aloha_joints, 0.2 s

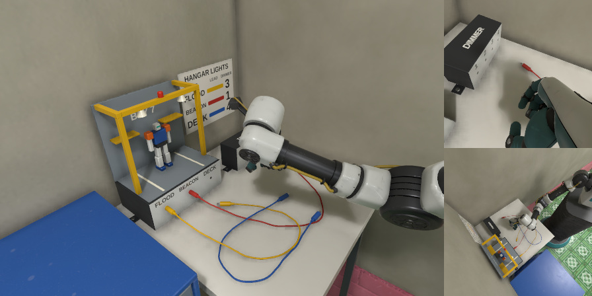R joints 22 32 94 0 -110 119, 455 -514 75, 37 0 -93, -50 -85 -20, 12, tips 17 27 106, 18 66 107, 6 43 74, -10 40 66, -21 39 60. Torso joints 319. Base. Camera 344 109 497, 28 -83 -48, -96 -28 -7
[0.378, 0.563, 1.647, 0.005, -1.924, 2.070, 0.13, 0.017, 0.027, 0.106, 0.018, 0.066, 0.107, 0.006, 0.043, 0.074, -0.010, 0.040, 0.066, -0.021, 0.039, 0.060, 0.319, 0.000, 0.000, 0.000]

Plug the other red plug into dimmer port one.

[0.241, 0.732, 1.665, 0.125, -1.874, 2.140, 0.13, 0.017, 0.027, 0.106, 0.018, 0.066, 0.107, 0.006, 0.043, 0.074, -0.010, 0.040, 0.065, -0.021, 0.039, 0.060, 0.319, 0.000, 0.000, 0.000]
